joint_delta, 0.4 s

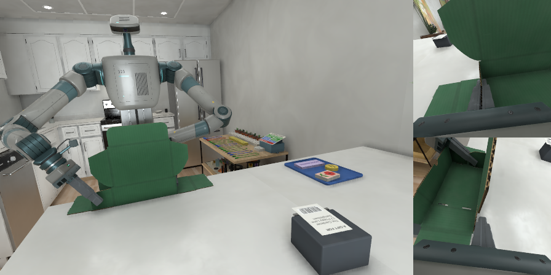R joints 45 39 -52 81 84 -68 -63, 660 -192 975, 9 57 -82, 100 -5 7, 0. L joints 48 30 -99 112 -17 -82 -81, 607 87 958, 86 -4 -50, -5 -100 0, 2. Torso joints 928. Base. Camera 1424 -57 1325, -92 33 -22, 35 93 -6

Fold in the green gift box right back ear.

R356586502759244713613500 L501500500499501501500498 B500500500
